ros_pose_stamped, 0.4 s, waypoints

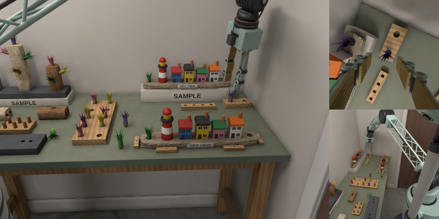R 1049 -86 127, 9 15 -98, -48 -86 -17, 64. Base. Camera 55 -567 544, 67 58 -46, 66 -76 -1
pose: {position: {x: 1.0489, y: -0.0863, z: 0.1268}, orientation: {x: -0.964, y: 0.253, z: -0.023, w: 0.084}}
gripper: {position: 0.0644}
base: {forward: 0.0000, left: 0.0000, turn_left: 0.000}

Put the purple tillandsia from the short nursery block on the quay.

pose: {position: {x: 1.0487, y: -0.0861, z: 0.0928}, orientation: {x: -0.964, y: 0.253, z: -0.023, w: 0.084}}
base: {forward: -0.0001, left: 0.0000, turn_left: 0.000}
